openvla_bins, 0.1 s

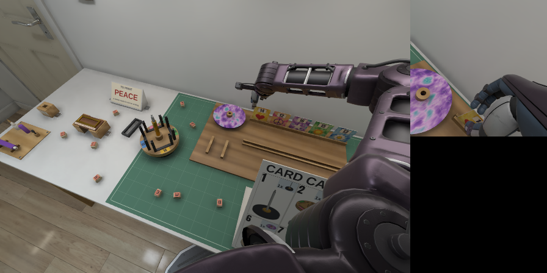R 183 -124 693, -1 62 78, 25 -76 60, 18, tips 13 24 104, 20 55 105, 5 55 105, -8 34 55, -18 33 50. Base. Head -26 54. Camera 1426, 0 -59 -81

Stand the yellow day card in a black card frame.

140 126 130 130 133 132 70 128 128 128 128 128 128 128 128 128 128 128 128 128 128 128 128 128 128 128 128
